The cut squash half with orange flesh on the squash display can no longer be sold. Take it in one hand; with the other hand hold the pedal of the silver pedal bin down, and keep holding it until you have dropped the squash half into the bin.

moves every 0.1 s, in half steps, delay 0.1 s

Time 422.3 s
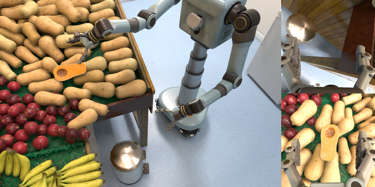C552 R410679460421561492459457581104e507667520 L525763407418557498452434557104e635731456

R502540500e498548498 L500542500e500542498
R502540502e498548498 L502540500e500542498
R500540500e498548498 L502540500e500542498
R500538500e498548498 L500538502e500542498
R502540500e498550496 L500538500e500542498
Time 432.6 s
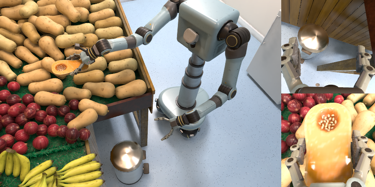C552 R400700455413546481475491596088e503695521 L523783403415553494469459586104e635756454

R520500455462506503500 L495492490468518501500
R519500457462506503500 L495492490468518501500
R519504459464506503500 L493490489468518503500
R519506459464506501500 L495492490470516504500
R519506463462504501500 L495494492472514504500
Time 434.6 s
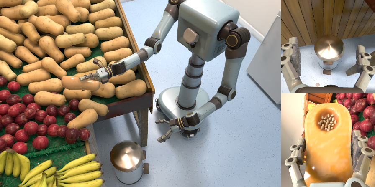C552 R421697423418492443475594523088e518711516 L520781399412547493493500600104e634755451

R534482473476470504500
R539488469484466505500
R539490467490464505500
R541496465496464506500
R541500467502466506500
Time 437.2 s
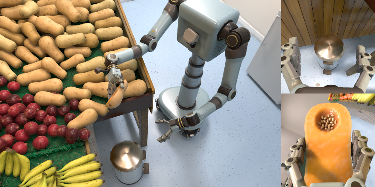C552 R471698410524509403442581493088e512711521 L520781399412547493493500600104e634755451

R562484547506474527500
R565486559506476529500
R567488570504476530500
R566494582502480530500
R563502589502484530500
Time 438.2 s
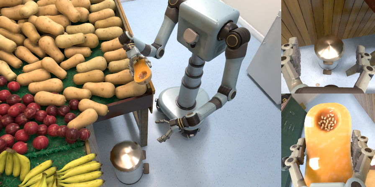C552 R503700450540531414414546476088e529738533 L520781399412546493493500600104e634755451

R555542589498496506500
R557546585498496502500
R560548581498496498500
R562550577498496494500
R566550576499494490500
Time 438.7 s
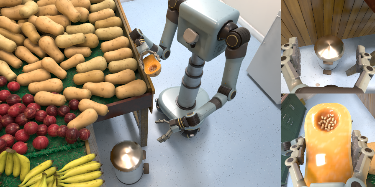C552 R516711471540530414413543474088e541751547 L520781399412546493493500600104e634755451

R568552574499492484500
R570552572500492480500
R571552568500494474500
R571552566503494468500
R563552559503494464500
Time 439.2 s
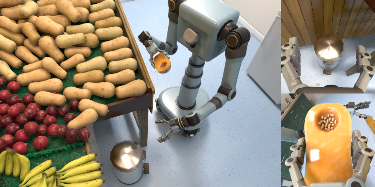C552 R534725490548523415422555471088e559760572 L520781399412546493493500600104e634755451

R554552552505496462500
R542550546507500462500
R535550543507502462500
R529550540507502462500
R527550538509504463500
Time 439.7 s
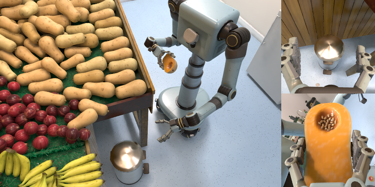C552 R548740504555508417449582473088e577757602 L520781399412546493493500600104e634755451

R523550538511506465500
R521550538511506465500
R519550540511506465500
R519550542511506465500
R516550545511508465500
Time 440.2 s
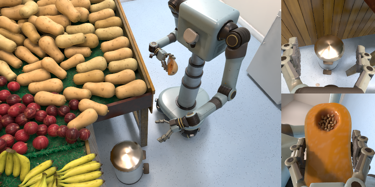C552 R553752514552498414475595483088e584751614 L520781399412546493493500600104e634755451

R516550547511508465500
R514548549511508465500
R514546553509508467500
R509544557509510467500
R507540559509510465500
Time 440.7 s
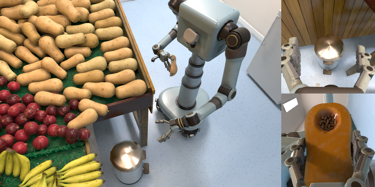C552 R557766527543491410507600493088e588742627 L520781399412546493493500600104e634755451

R505532559507510466500
R502526556502510470500
R498518548500510476500
R495510536499508482500
R499502518
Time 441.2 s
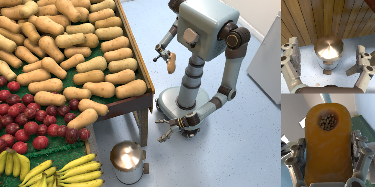C552 R558774542530484406534594496088e588734637 L520780399412546493493500600104e634755451

R500498504500500498500
hold
hold
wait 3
R500500498
hold
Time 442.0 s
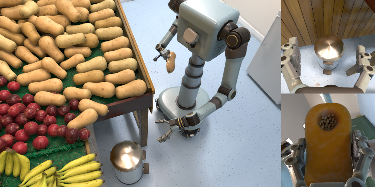C552 R557775544528484405538592495088e588733638 L520780399412547493493500600104e634755451

hold
hold
R502500500 L500502500
R502506500e502506500 L500506500e500508500
R500514500e500514500 L500514500e500516500
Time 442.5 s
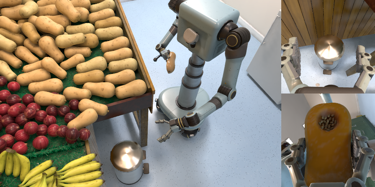C552 R557775544528484405538592495088e588734638 L520781399412547493493500600104e634755451

R500520500e498522500 L500524500e502524498
R500526500e498526500 L500530500e502530498
R500536500500500498500e498534500 L502536500e502538498
R500542500e498538498 L502542500e502542498
R502548500e498542494 L500550500e500544500
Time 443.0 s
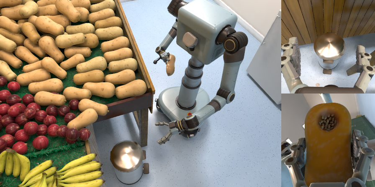C552 R557783544528484405539592496088e587740638 L520789399412547493493500600104e634762451

R502550500e499544492 L500552500e498544500
R500546502e496540496 L500546500e500544498
R500542500e496538498 L500544500e500544498
R500540500e496538498 L500542500e502544498
R500540500e496538498 L502542500e502544498
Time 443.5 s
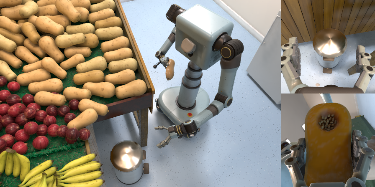C552 R558797544528483405539592495088e587753636 L520804399412547493493500600104e634776451

R500542500e496536498 L500542500e502542498
R500540500e496536498 L500540500e500542498
R502536500e496534500 L500538500e502542496
R502538500e496534500 L502540500500500498500e502542496
R500540500e496536498 L502542500e502542496
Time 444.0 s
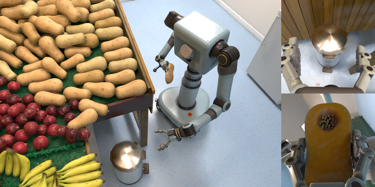C552 R558807544528484405539592495088e586761636 L520814399412547493493500600104e635785450

R500540500e496536498 L500540500e502542496
R500542500e496536498 L500542502e502542498
R500540500e496536498 L500542502e502542498
R500538500e496534500 L500540500e502542496
R500540500e494536498 L500542500e502542496
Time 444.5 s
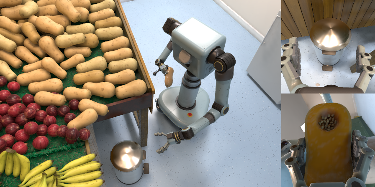C552 R558818544528484405539592495088e585771635 L520825399412547493493500600104e635796450

R500542502e494536498 L500542500e502542496
R502538502e496534498 L500538500e504542494
R502540500e496534498 L500540500e504542494
R500542500e494536496 L500542500e502542496
R500540500e494534496 L500540500e504540496
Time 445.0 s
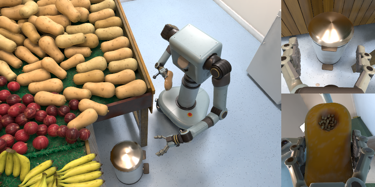C552 R558830545528484405539592495088e583780634 L521837399412548493493500600104e636808449

R500540500e494534496 L500538500e504540494
R500540500e494534496 L500540500e504540494
R500540500e494534496 L500540500e504540494
R500540500e494534496 L500540500e504540496
R500538500e494532496 L500538500e504540494
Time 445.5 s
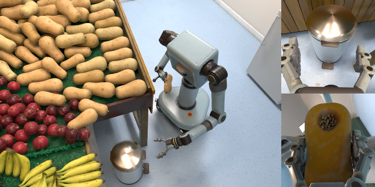C552 R558841545528484405539592495088e582790633 L521848399412547493493500600104e637819447

R500540500e494534496 L500540500e504540494
R500540500e494534496 L500540500e504540494
R500540500e494536494 L500540500e504540494
R500538500e494534496 L500538500500500502500e504538494
R500536500e494532496 L498534500e505538492
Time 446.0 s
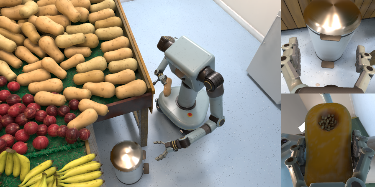C552 R558852545528483405539592495088e580799632 L521859399412547493493500600104e638830446

R500530498e492528499 L498526500e505536490
R500522498e494522502 L498518500e505530490
R498514500e494514500 L500512500e504518494
Le502508498
R500502500498500500500 L500500500
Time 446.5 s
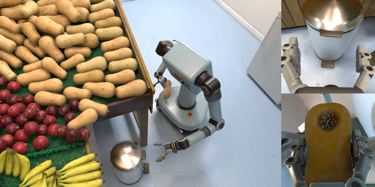C552 R557858544528484405539592495088e578806632 L520864399412547493492500600104e639838444

hold
hold
hold
L488510501500502504484
L472518502499504510500
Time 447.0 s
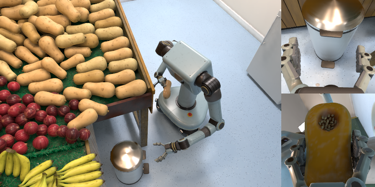C552 R557859544528483406539592495088e578806631 L519865399411546494493500600103e638839444

L452526504499508516500
L437532505498508520500
L438532503499506514500
L446528504500504506500
L458520503500502502500
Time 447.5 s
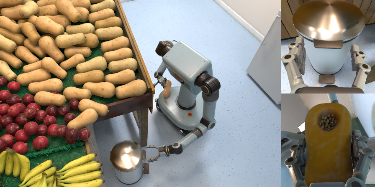C552 R557859544528483406539592495088e578806631 L506871399406534499499501600088e624843448

L470514500
L482508499
L490504501
hold
L498500500
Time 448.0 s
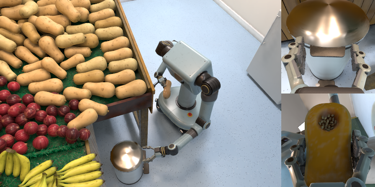C552 R557859544528483406539592495088e578806631 L499874400406534499499501600088e616844449

hold
L500500500500500500469
hold
hold
hold
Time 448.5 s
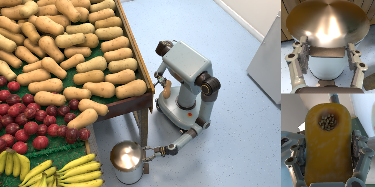C552 R557859544528483406539592495088e578806631 L499874400406534499499501600072e615844449

hold
hold
L502500498500500500490
L507500493500506500490
L513500485500512500490
L520500474502518500500
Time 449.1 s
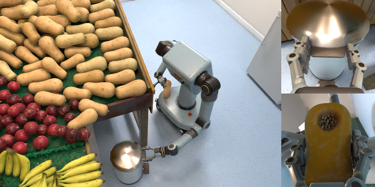C552 R557859544528483406539592495088e578806631 L500874399406534502502501600072e615843446

L525500468502522500500
L523500466500520498500
L518500473500514498500
L517500489500502500500
L520500506500490500500
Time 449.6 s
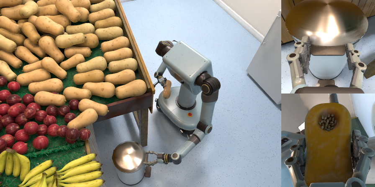C552 R557859544528483406539592495088e578806631 L504874393407534517518500598071e615839436

L526500520500482498500
L532500529500476500500
L533500535500474500500
L531500537500476500490
L527500538500476500500
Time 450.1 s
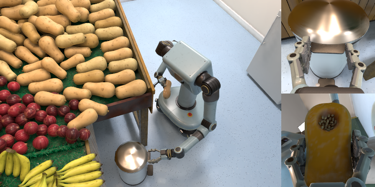C552 R557859544528483406539592495088e578806631 L511874397406534501501501600069e626842445

L525500538502476502500
L523498540502474502500
L523498542502474500500
L521498544502474500500
L519498544502476502500
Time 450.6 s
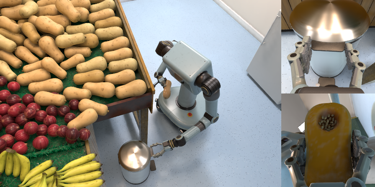C552 R557859544528483406539592495088e578806631 L517875407409534478477501597068e635843464

L515498539500478502490
L511498537500480502500
L506498531502484500490
L502498520502490500460
L503498508500496500460
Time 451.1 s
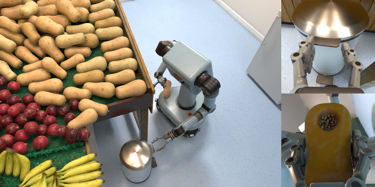C552 R557859544528483406539592495088e578806631 L521874416415534460457501590055e633842485

L502500502500498500460
L500500500500500500463
hold
hold
L514510503500500498540
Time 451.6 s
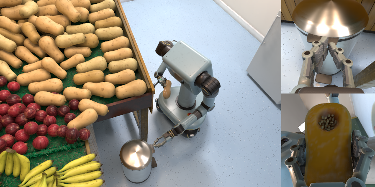C552 R557859544528483406539592495088e578806631 L521874417416534458455500589000e633842488

L526526506502500494540
L534558507507504485540
L534584505510506475540
L530602500513508469540
L522608498515508465540
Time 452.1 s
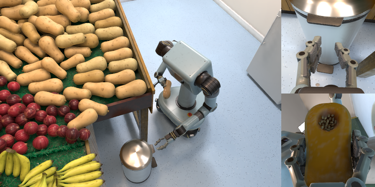C552 R557859544528483406539592495088e578806631 L528886418419545462458501591037e637842486

L516610497515508465540
L512610497515506465539
L508610497515506465500
L504608496515508465500
L502600496513508467500
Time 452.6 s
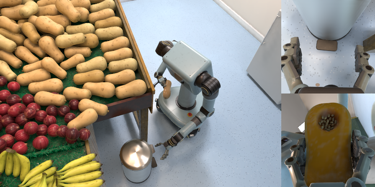C552 R557859544528483406539592495088e578806631 L531916417435572475465501594104e628845475

L500586498510506471500
L498564498508504481500
L496540498
L498518500
hold
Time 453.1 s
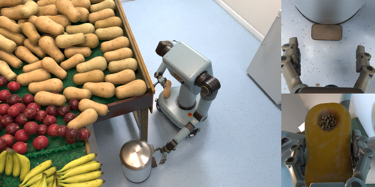C552 R557859544528483406539592495087e578806631 L531937416450585484470500595104e614846466

hold
L500500500
hold
L498500500500500498500
L494508496500500496500
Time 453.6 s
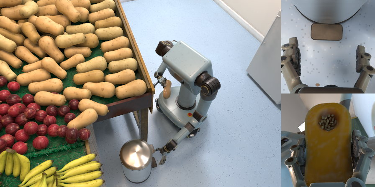C552 R557859544528483406539592495087e578806631 L531938417451586484469500595104e613846466

L489520493502500494500
L479538490503500490500
L473550488503500486500
L473550488503500488500
L479542490502500494500
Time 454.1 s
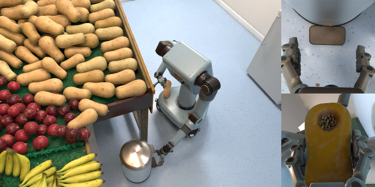C552 R557859544528483406539592495087e578806631 L527946415457589486470500595104e602845460

L484534495
L490524495500500498500
L494514498
L498508500
L500504500
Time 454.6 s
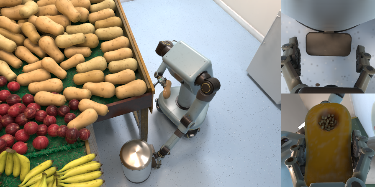C552 R557859544528483406539592495087e578806631 L522954413459590487470500595104e584838448

hold
hold
L500500500500500500471
hold
hold
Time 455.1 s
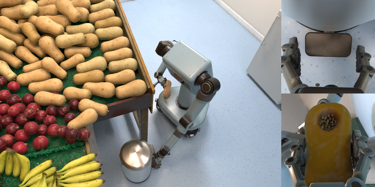C552 R557859544528483406539592495087e578806631 L522954413459590487470500595099e583838447

hold
hold
hold
L504500502500500500490
L519500514500498500490
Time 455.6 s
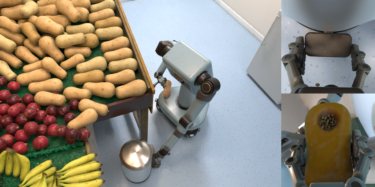C552 R557859544528483406539592495087e578806631 L522954413459591487470500595088e583838447

L540500529500498500490
L561500543500496498500
L574500552
L582502555500498500500
L578502552
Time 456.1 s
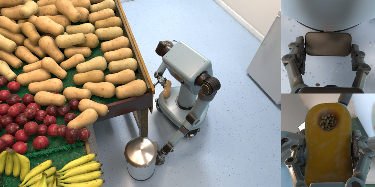C552 R557859544528483406539592495087e578806631 L536954422461591486467500594087e607846465

L576502548
L579502546
L581502543
L583502539500504498500
L584504533500506498500
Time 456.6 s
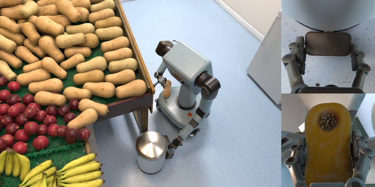C552 R557859544528483406539592495087e578806631 L557954435460590486467500594087e627845477

L586504529500508498500
L590504525500508500500
L593504521500508498500
L593504515500510498500
L594504510500512498500
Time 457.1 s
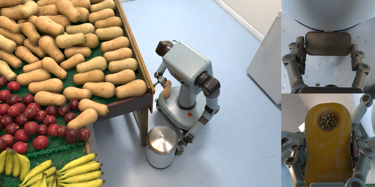C552 R557859544528483406539592495087e578806631 L578954441459590489474500597087e641841480

L596504504500514498500
L596504498498516498500
L595504492498516498500
L595504486498518498500
L592504477498520498500
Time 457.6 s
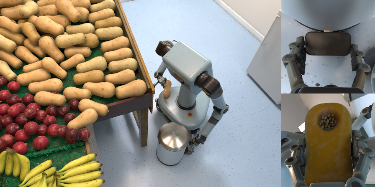C552 R557859544528483406539592495087e578806631 L602954442457590496489499599087e656835476

L589504469498524498500
L576504458498526496500
L562504449498526496500
L539504443498526498500
L521504439498528500500
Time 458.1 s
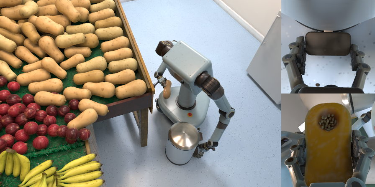C552 R557859544528483406539592495087e578806631 L622954433458590506513499599087e662831463

L497504440498530500500
L477502440498532500500
L454502452498530500500
L436500469498530500500
L419500489498528502500
